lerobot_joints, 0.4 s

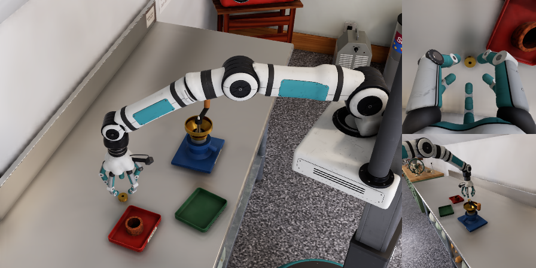R joints -32 77 45 0 58 -30, 670 384 72, 0 0 -100, 46 89 0, 62, tips 0 -39 147, 37 -12 147, 23 31 146, -23 31 147, -36 -12 146. Torso joints 894. Base. Camera -195 1241 1335, 41 -63 -66, -84 -55 0
{"j1.pos": -32.1, "j2.pos": 76.6, "j3.pos": 45.0, "j4.pos": -0.3, "j5.pos": 58.3, "j6.pos": -30.3, "grip.pos": 39, "thumb_x.pos": 0.0, "thumb_y.pos": -39.4, "thumb_z.pos": 146.7, "index_x.pos": 37.1, "index_y.pos": -12.0, "index_z.pos": 146.6, "middle_x.pos": 22.9, "middle_y.pos": 31.2, "middle_z.pos": 146.1, "ring_x.pos": -22.9, "ring_y.pos": 31.1, "ring_z.pos": 146.5, "little_x.pos": -36.3, "little_y.pos": -12.2, "little_z.pos": 146.3, "t1.pos": 893.6, "forward.pos": 0.0, "left.pos": 0.0, "turn_left.pos": 0.0}

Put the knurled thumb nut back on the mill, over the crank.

{"j1.pos": -32.2, "j2.pos": 78.5, "j3.pos": 42.9, "j4.pos": -0.2, "j5.pos": 58.5, "j6.pos": -34.6, "grip.pos": 39, "thumb_x.pos": 0.0, "thumb_y.pos": -39.3, "thumb_z.pos": 146.7, "index_x.pos": 37.0, "index_y.pos": -11.9, "index_z.pos": 146.7, "middle_x.pos": 23.3, "middle_y.pos": 31.8, "middle_z.pos": 146.5, "ring_x.pos": -23.5, "ring_y.pos": 31.5, "ring_z.pos": 146.5, "little_x.pos": -36.7, "little_y.pos": -12.2, "little_z.pos": 146.4, "t1.pos": 893.3, "forward.pos": -0.1, "left.pos": -0.1, "turn_left.pos": 0.0}
